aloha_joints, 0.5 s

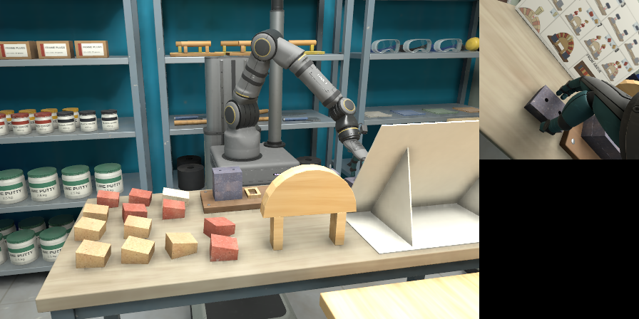R joints -25 20 28 118 -70 38 102, 388 297 32, 0 0 -100, 100 7 0, 59, tips 13 3 105, 18 74 106, 4 75 106. Torso joints 520. Base. Camera 1356 -249 423, -94 17 -30, 19 98 -1
[-0.442, 0.357, 0.491, 2.051, -1.219, 0.656, 1.776, 0.74, 0.013, 0.003, 0.105, 0.018, 0.074, 0.106, 0.004, 0.075, 0.106, 0.520, 0.000, 0.000, 0.000]

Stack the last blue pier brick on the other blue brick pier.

[-0.467, 0.395, 0.473, 2.050, -1.276, 0.652, 1.840, 0.58, 0.013, 0.008, 0.105, 0.018, 0.069, 0.106, 0.004, 0.068, 0.105, 0.520, 0.000, 0.000, 0.000]
